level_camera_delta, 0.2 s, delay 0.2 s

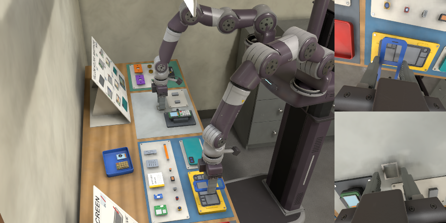R -23 1038 1432, 0 100 0, -16 0 99, 46. L 157 971 856, 0 100 0, -16 0 99, 46. Base. Camera 1070, 0 61 80, 100 -1 0

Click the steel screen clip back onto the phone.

R500516501500500500495 L500500500500500500490 B500500500
